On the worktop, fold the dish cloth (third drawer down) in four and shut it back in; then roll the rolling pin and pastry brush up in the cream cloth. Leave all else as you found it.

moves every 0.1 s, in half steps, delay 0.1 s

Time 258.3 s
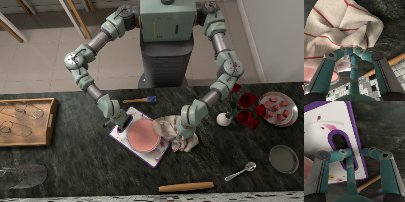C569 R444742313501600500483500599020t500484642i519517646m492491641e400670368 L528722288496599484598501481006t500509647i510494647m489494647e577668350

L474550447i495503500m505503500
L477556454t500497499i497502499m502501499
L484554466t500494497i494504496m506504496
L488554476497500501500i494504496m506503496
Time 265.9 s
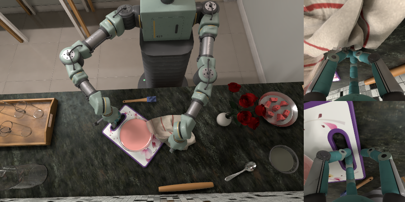C569 R434742316502600499482501598020t500483643i516516645m491489642e394670374 L520742275493597478599503484000t500503646i504494646m494495647e554680351

R474510507
R471510508
R474512507
R476512506
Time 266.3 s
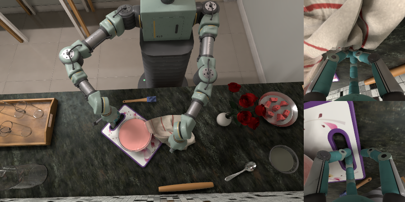C569 R432742317502600499482501598020t500483643i515516645m491489642e393670374 L520742275493597478599503484000t500503646i504493646m494495647e554680351

R476512506
R476512507
R481512505t500514493i479481485m525501485
R481514505t500510496i484483489m521503490
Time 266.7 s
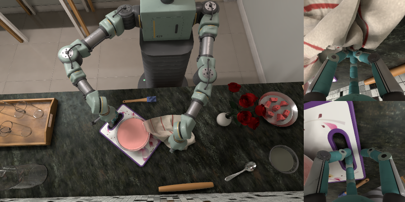C569 R430742317501600499483501598019t500483643i516516645m491489642e392670376 L520742274493597478599503484000t500502646i504494646m494495647e554680351

R481514505t500506498i489486493m516506494
R478514506t500502500i494489496m512509498
R478514506t500498501i499493498m507512501
R478516506
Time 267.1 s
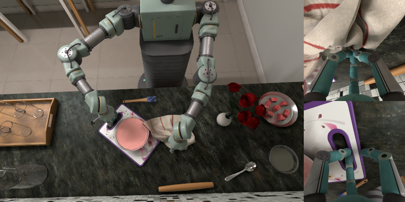C569 R428742318501600499483501599020t500482643i516516645m491489642e391670376 L520742274493597478599503484000t500502646i504494646m494495647e554680351

R481516505
R483516506
R483516506
hold
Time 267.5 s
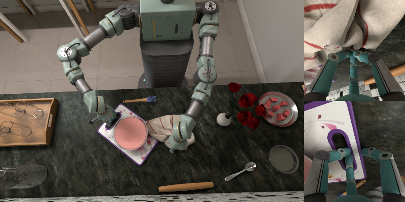C569 R426742318501600499483501599022t500481644i518516645m491490641e390670377 L520742274493597478599503484000t500502646i504494646m494495647e554680351

Rt500500501i496492498m508511501
Rt500501500i495491497m509510500
Rt500502500i494490497m510510499
Rt500503500i493490497m511509499
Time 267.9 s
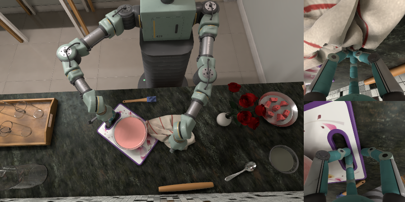C569 R425742318501600499483501599022t500481643i518516645m491490641e390670378 L520742274493597478599503484000t500502646i504494646m494495647e554680351

hold
Rt500504499i492489495m512509498
R490516504i491489495m513508497
Rt500505498i490488494m514508496
